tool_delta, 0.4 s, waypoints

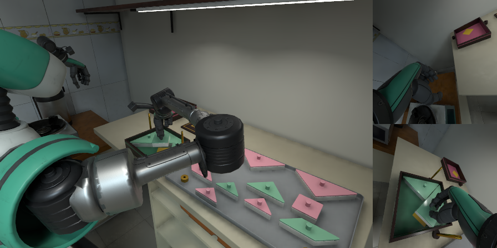R -119 439 763, 0 100 -1, -18 0 98, 5, tips 15 37 125, 24 57 126, 6 57 125, -10 42 57, -22 42 52. L -512 284 1012, 1 100 0, -39 1 -92, 36, tips 15 -22 125, 21 -72 126, 4 -73 125, -12 -73 122, -27 -75 109. Base. Camera 529, -1 46 89, 100 3 0

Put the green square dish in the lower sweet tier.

R500500506500504499495t502508498i499494498m500497499r500500500l500500500 L500500500500500500501t500500500m500500500r500500500l500500500 B500500500
